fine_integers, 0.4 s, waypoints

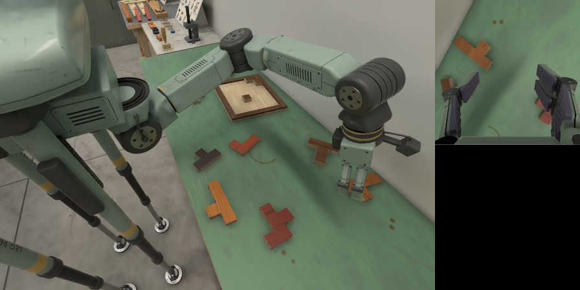R 675 -336 178, 27 -21 -94, -83 -54 -12, 88. Base. Camera 279 -453 598, 25 61 -75, 92 -40 -2
67522,-33593,17846,26596,-14767,5339,8794,0,0,0

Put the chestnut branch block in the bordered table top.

74287,-33068,13532,29312,-8272,3496,8794,-11,-5,0
